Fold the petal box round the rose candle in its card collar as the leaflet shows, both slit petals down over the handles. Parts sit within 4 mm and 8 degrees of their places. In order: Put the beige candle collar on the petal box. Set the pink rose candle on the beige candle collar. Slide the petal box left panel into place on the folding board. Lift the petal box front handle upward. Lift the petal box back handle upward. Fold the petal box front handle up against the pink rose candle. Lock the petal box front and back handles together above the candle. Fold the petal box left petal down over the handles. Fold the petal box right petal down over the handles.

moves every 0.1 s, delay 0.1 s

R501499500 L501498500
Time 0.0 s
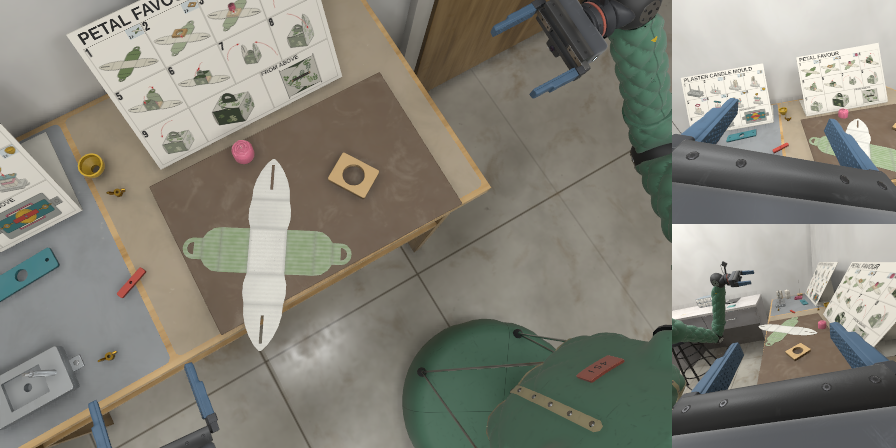C576 R571680358412507453453495588110e690776357 L438672236458507590585537537110e473773119

Re507494502
Re521485505
R502499499e531477507 L502499499
Re533474507
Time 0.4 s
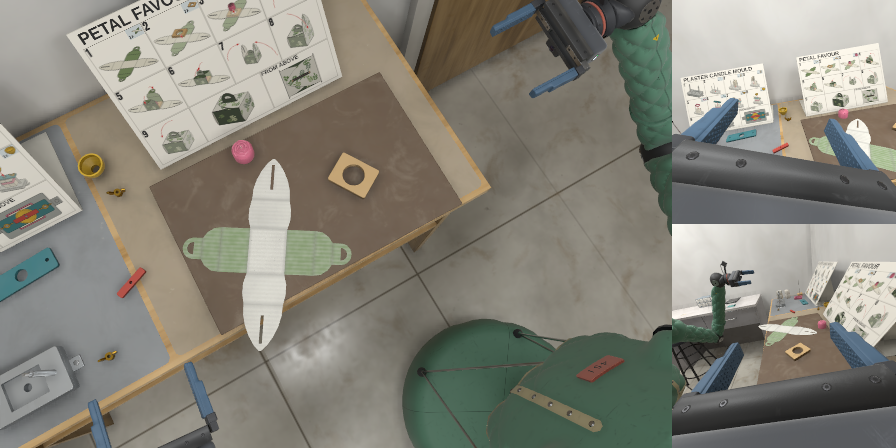C576 R571680358412507453453495588110e694773357 L437672236458507590585537537110e473773119

Re532473506
Re530472505
Re528471505
Re526471505
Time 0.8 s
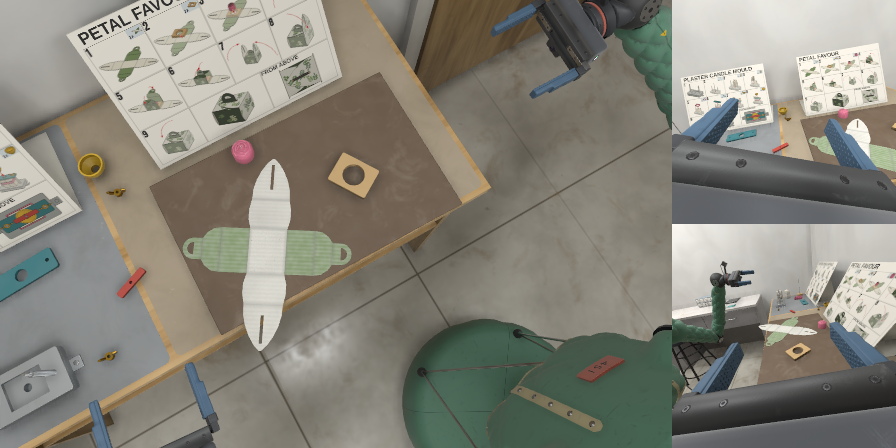C576 R571680358412507453453495588110e708762360 L438672236458507590585537537110e473773119

Re525471504
Re522471504
Re520469504
Re519471503
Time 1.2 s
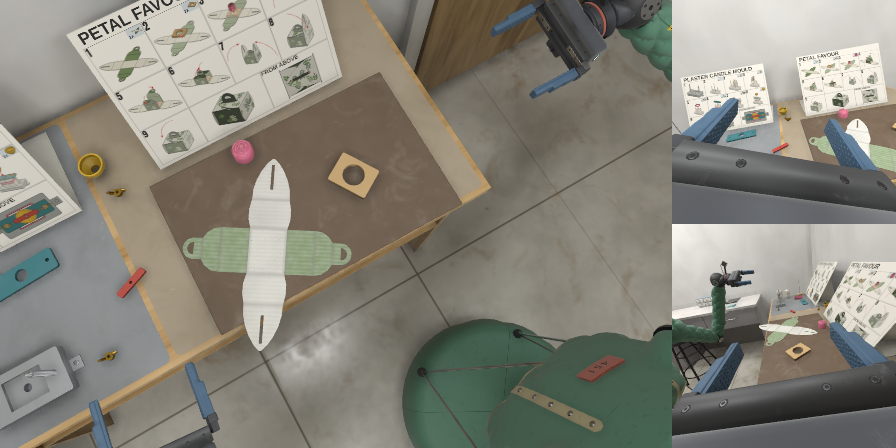C576 R571680358412507453453495588110e719749361 L438672236458507590585537537110e473773119

Re512479502
hold
hold
L502502508499499499490
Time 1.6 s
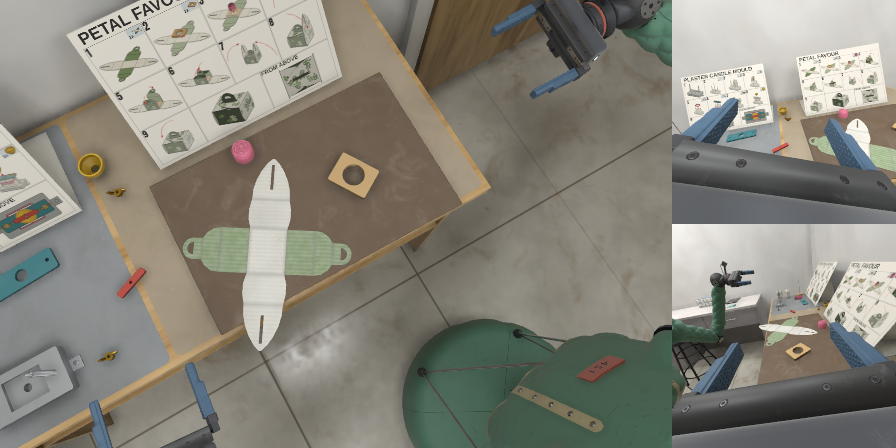C576 R571680358412507453453495588110e725741362 L438672236458507590585537537110e473773119

L504506518498497497500
L507512532497494494500
L509515541496493492500
L510517546496492491500
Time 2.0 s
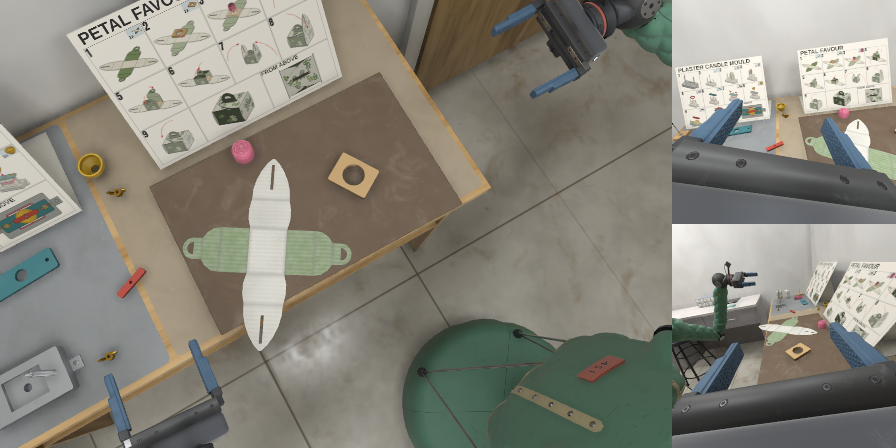C576 R571680358412507453453495588110e725741362 L439676246453513587585533541100e469770121

L511518548495492490500
L511518545495492490500e466469530
L512517543496492491500e470477539
L514518541496492491500e476491553
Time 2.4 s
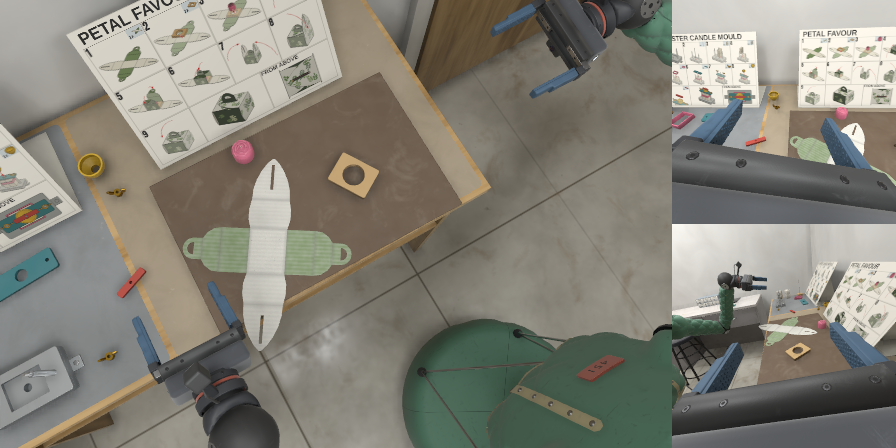C576 R571680358412507453453495588110e725741362 L443684265446525580584524549100e456758131

L518519543495492490500e481503570
L523520543494492489500e483500572
L529521542494491489500e486497572
L534521539495491489500e486487564
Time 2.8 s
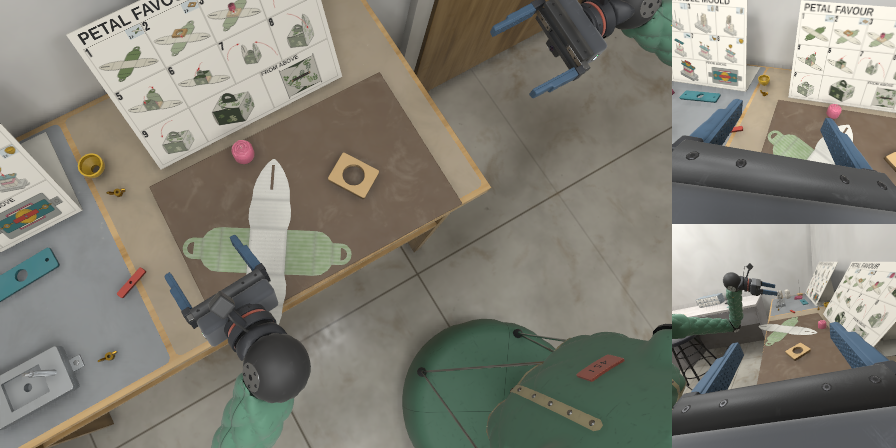C576 R571680358412507453453495588110e725741362 L451693283441539571580517557100e448756155

L538521536495491489500e484474557
L539520532494491489500e483466551
L542521529494491488500e486465552
L544521528494491488500e490465554
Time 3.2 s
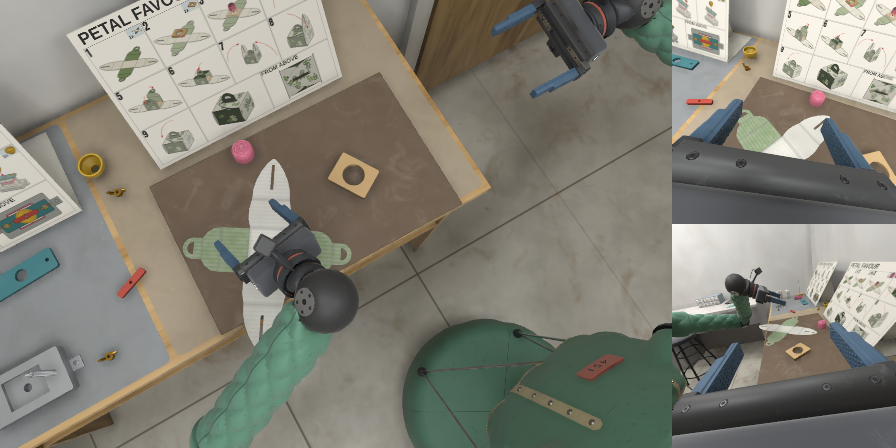C576 R571680358412507453453495588110e725741362 L466702298439553559574510567100e441747179

L544521527495491488500e494467553
L544520527495491489500e496464553
L541519525495492490500e496455547
L539518523495493490500e496449541
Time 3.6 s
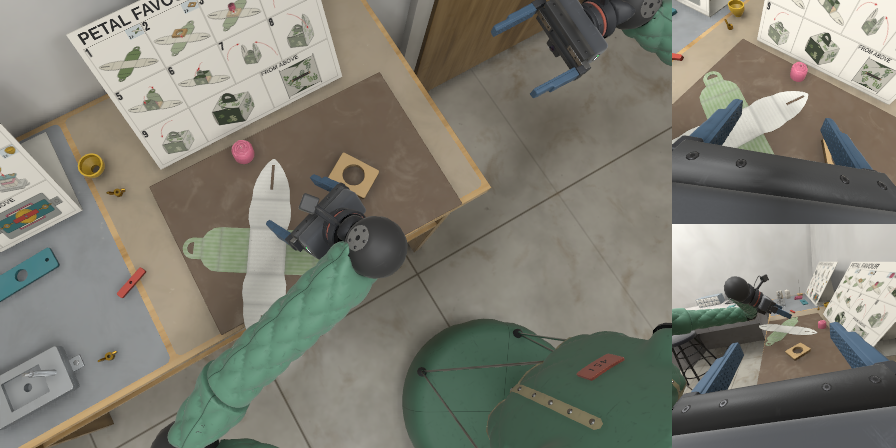C576 R571680358412507453453495588110e726741362 L484711310441566547565504576100e438732201

L539518523495492489500e500450542
L543519525495492488500e508457549
L543518526495492489500e512463549
L541518524495492489500e513465545
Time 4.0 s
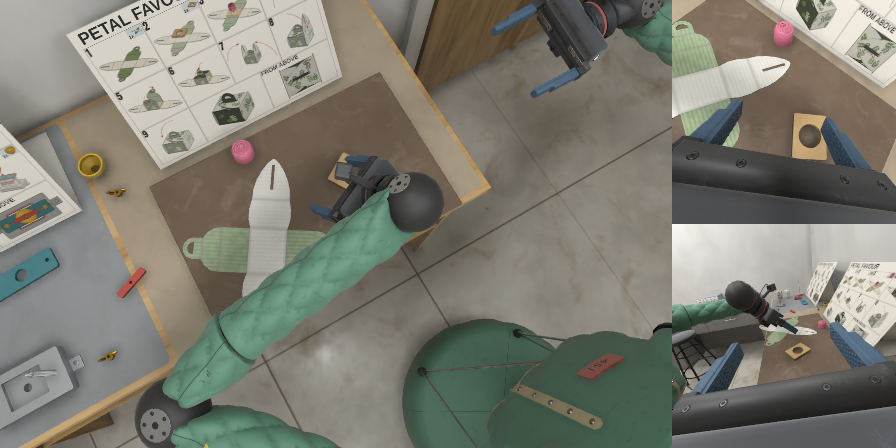C576 R571680358412507453453495588110e726740362 L499718319445575537557502582100e438711220

L532513519496494491500e512469535
L522509512497496494500e509479524
L511503505499498497500e504488511
L504501501
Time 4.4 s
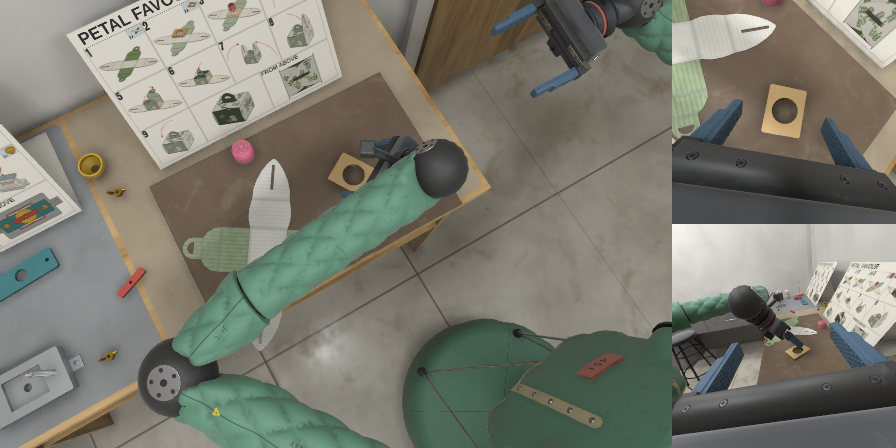C576 R571680358412507453453495588110e725740362 L513725328451583527549501587100e442698235

hold
hold
hold
hold
L500497498
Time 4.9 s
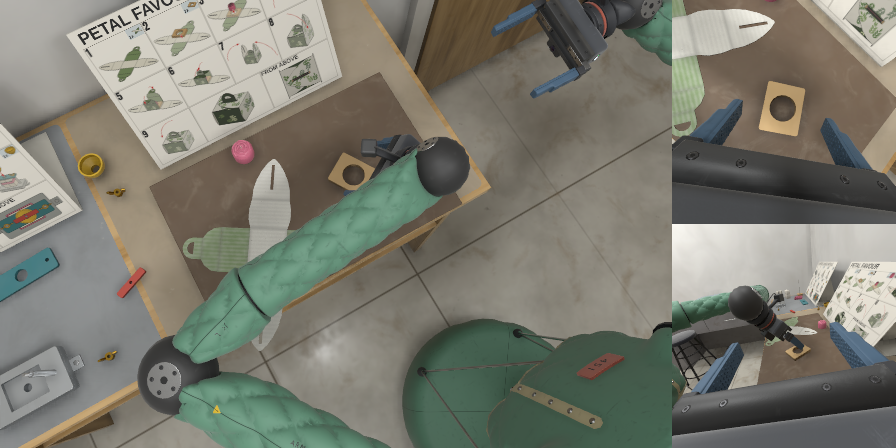C576 R571680358412507453453495588110e726740362 L513725328452583527549500587100e443697236

L500497497
hold
hold
hold
L495505501e498494497
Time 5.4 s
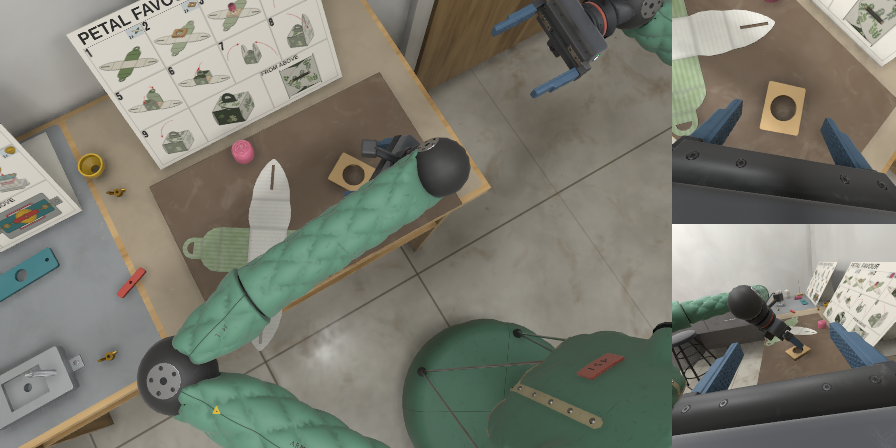C576 R571680358412507453453495588110e726740362 L513725328452583527549500587100e443697235

Re497502501 L491512503500499499500e496484493
L486520505e495477490
L486523505e496474491
L490525503e499480496
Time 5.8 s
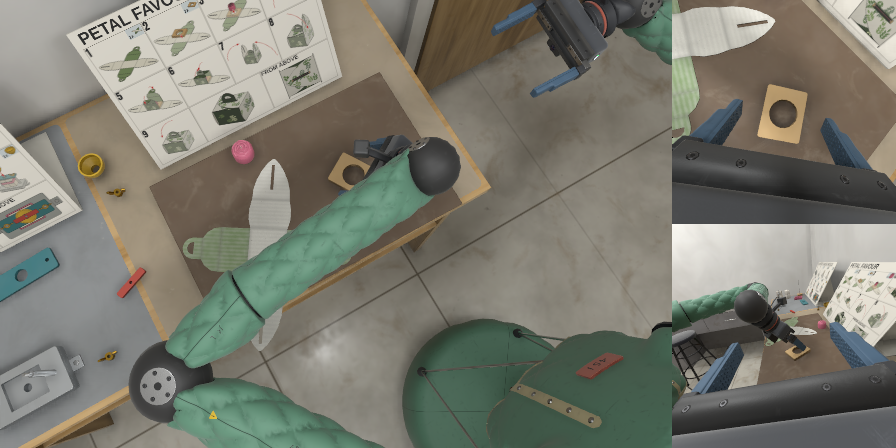C576 R571680358412507453453495588110e726740362 L510729329452584526548500588100e441690233

L496517501e501492501
L500509499e500500501
hold
hold
